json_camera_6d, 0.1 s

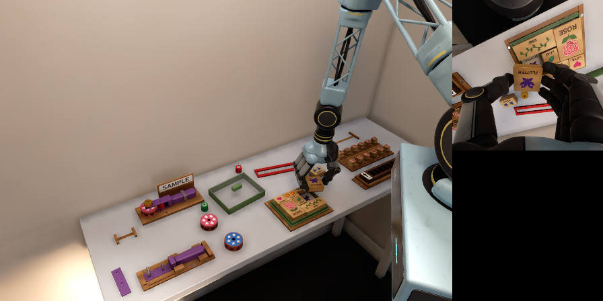R 313 106 1250, -1 81 59, -100 4 -7, 52, tips 0 -39 176, 30 36 178, 0 36 178, -30 36 178. Base. Camera 915, 0 -81 -59
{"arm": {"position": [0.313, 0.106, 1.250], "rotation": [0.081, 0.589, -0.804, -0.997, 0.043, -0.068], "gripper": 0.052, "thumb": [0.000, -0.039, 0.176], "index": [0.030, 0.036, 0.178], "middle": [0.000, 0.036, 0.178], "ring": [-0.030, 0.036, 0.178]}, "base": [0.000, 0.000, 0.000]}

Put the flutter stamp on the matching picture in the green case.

{"arm": {"position": [0.305, 0.114, 1.249], "rotation": [0.307, 0.562, -0.768, -0.952, 0.176, -0.251], "gripper": 0.037, "thumb": [0.000, -0.031, 0.175], "index": [0.030, 0.033, 0.178], "middle": [0.000, 0.032, 0.177], "ring": [-0.030, 0.032, 0.177]}, "base": [0.000, 0.000, 0.000]}
